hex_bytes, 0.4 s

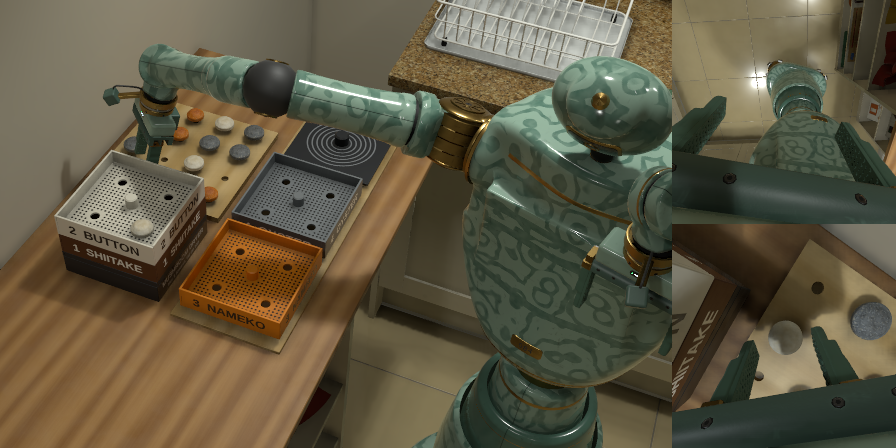R -312 1256 1415, -24 96 -11, -40 0 91, 54. L 412 950 790, 0 100 0, -79 0 62, 110. Base. Camera 1327, 3 71 71, 100 -5 0

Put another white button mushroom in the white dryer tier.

7BC7F994F80080080082D800800800800800800000800800800
